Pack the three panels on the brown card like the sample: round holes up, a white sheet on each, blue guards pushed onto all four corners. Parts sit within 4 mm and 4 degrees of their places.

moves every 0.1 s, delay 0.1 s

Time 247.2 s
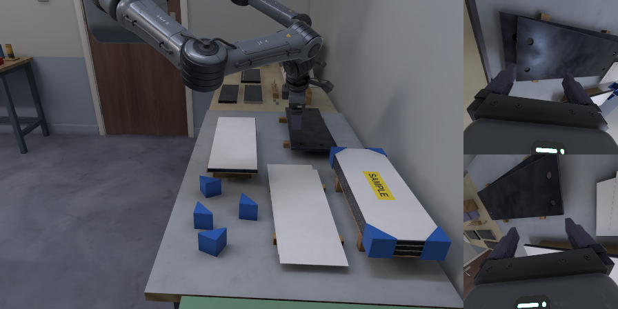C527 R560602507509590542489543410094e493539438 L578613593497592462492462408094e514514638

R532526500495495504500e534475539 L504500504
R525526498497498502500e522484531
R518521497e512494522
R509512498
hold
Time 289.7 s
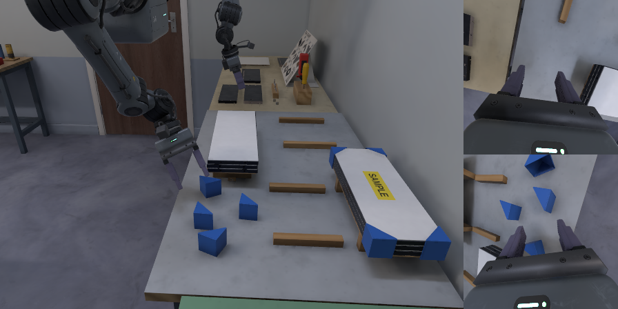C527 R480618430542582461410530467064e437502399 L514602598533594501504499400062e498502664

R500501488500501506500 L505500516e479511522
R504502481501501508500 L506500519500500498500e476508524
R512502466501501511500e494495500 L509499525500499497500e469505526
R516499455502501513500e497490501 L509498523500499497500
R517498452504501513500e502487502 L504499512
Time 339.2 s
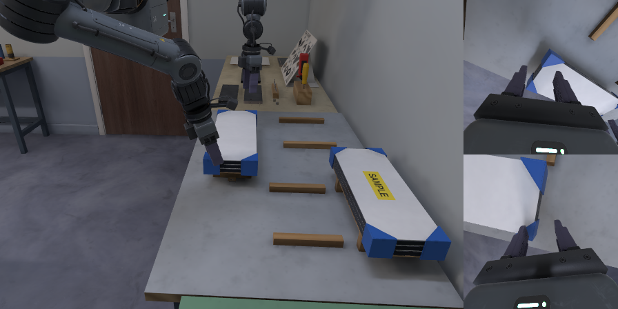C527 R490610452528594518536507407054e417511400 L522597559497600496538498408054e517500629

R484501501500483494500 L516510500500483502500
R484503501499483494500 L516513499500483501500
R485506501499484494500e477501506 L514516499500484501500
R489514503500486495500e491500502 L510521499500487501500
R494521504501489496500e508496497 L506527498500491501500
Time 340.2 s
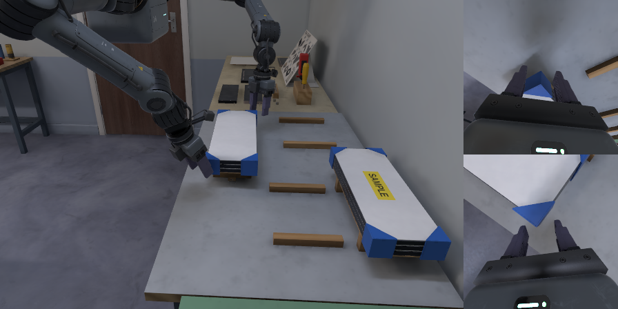C527 R482622454531591528567500426054e414510400 L529620557494600495567500426054e518516623

hold
hold
hold
hold
R503500502 L498500498
R505500504 L496500496
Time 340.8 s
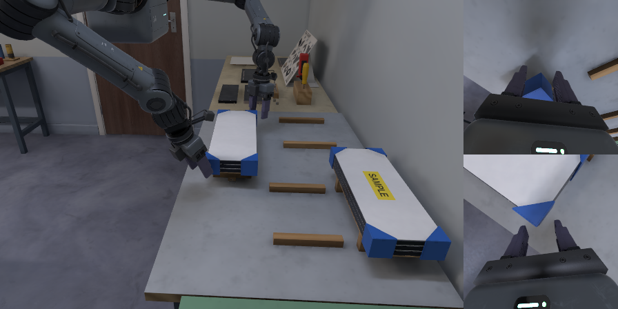C527 R482622454531591528567500426054e414510400 L529621557495600495567500426054e518517623

R506500504 L495500495
R506500505 L494500495
R506500505 L494500495
R505500504 L494500496
R505500503 L494500496
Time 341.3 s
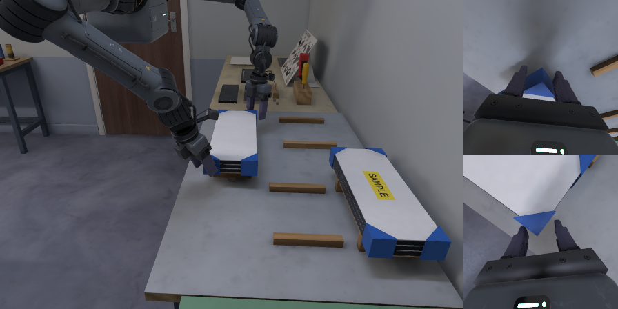C527 R486622457531591528567500426054e419511399 L526621554495600495567500426054e519517622

R505500504 L495500496
R504500504 L496500496
R503500504 L497500495
R503499505 L497500494
R503499505 L497500494
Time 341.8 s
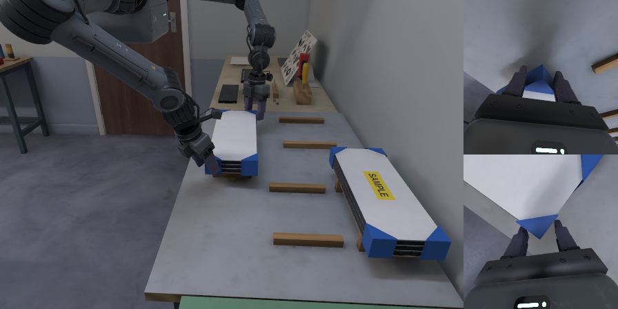C527 R487622458531591528567500426054e422511399 L525621553495600496567500426055e519518620

hold
hold
hold
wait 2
R501499501502499499508 L498500499498499501507e500498502
R499499497 L500499502
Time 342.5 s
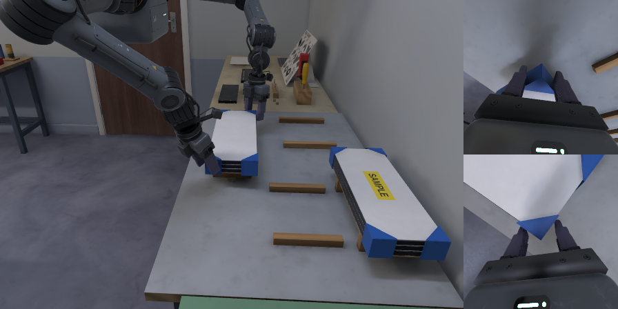C527 R487622458531591527566500425055e421511399 L525621552495600496567500426055e519517620

R495496493 L505496507
R491491490 L510489510499500500500
R493478492500501500500 L508476509499503499500
R499467495501503502531 L503466506498506499532
R508469497502507506500 L499468503495510498500
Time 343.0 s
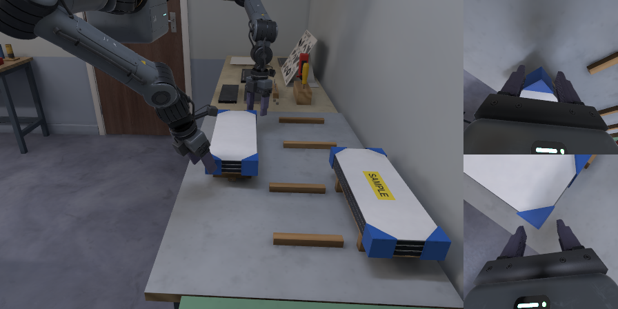C527 R484617455531591528566500425063e412509400 L527615556496600494566499425062e518513625

R516476497503510509500 L497475502493514496500
R520482498504512510500 L495482502493516496500
R521486498504513510500 L494485501493516496500
R520488498504513510500 L494487501493516496500e492492519
R520488498504513510500e528502498 L494487501493516496500e491491520
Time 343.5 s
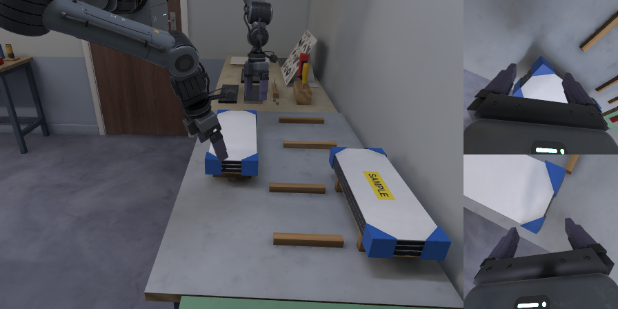C527 R492604453523593529550514414094e417509399 L525602557499599483544485411094e515506636

R520488498504512511500 L493487501492516496500e490495522
R521488498504512511500 L494486501492516495500e489495522
R521488498504513510500 L494487502493516496500e490496519
R520487498503513510500 L494487501493515496500e490496518
R520487498503512510500 L494489500493514496500
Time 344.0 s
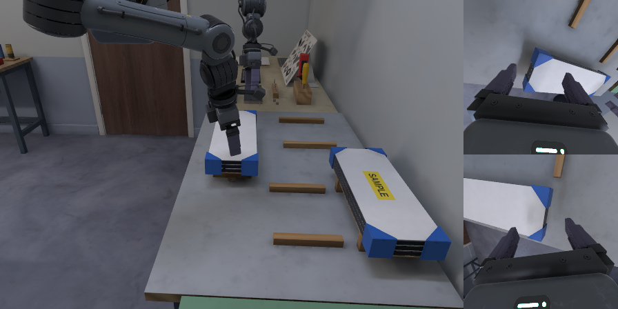C527 R504596452510594533520530407094e435508399 L521593558500595468510468406094e509502649

R519488499504512510500 L494492501495511497500
R518489499504511509500 L497494501497506499500
R515491499503509507500 L500498500499502500500
R508494500501505504500
R502498500 L499500500
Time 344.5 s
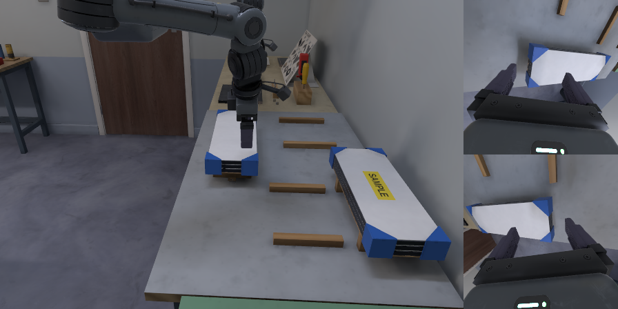C527 R513591451502593537497537407094e445508400 L520590558499593462496462408094e506501653

hold
R500501500500500500500
hold
hold
hold
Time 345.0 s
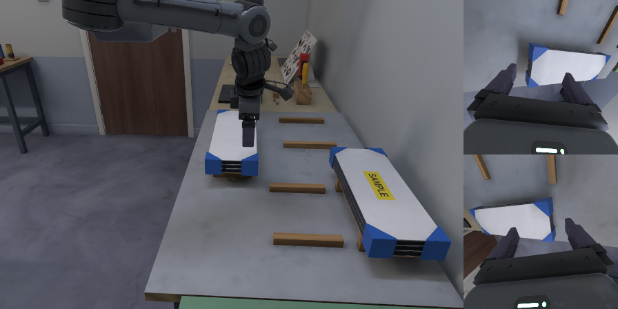C527 R514590451502593537495537407094e446508400 L520590558498593462496462408094e506501653

hold
hold
hold
hold
hold
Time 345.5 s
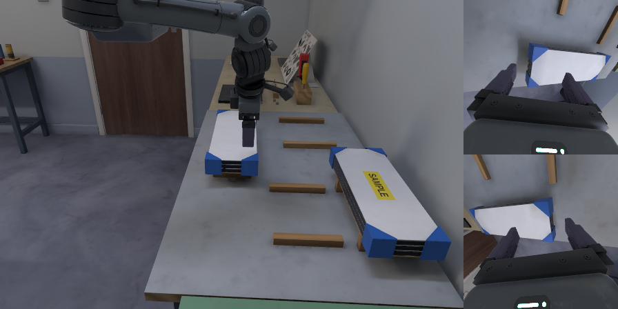C527 R514590451502593537495537407094e446508400 L519590558498593462496462408094e506501653

hold
hold
hold
hold
hold
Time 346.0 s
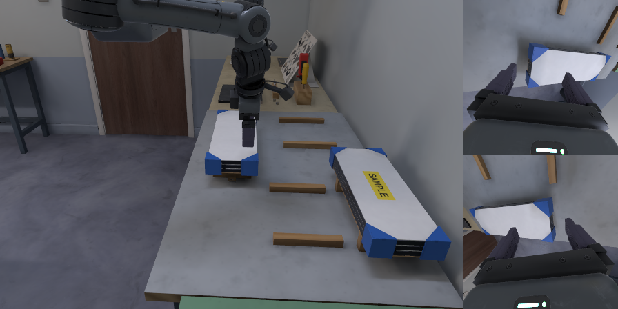C527 R514590451502593537495537407094e446508400 L519590558498593462496462408094e507501653

done
